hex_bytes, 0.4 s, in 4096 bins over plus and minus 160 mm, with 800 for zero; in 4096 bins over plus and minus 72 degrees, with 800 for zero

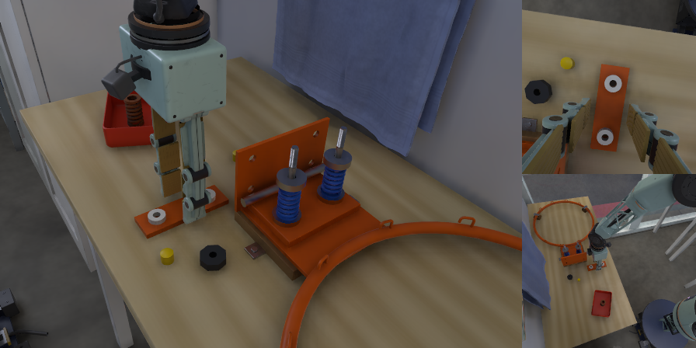R -95 425 485, -1 100 0, -60 -1 80, 58. Camera 465, 3 62 78, 100 -5 0

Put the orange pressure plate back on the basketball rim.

80180187F8097FF801AB2
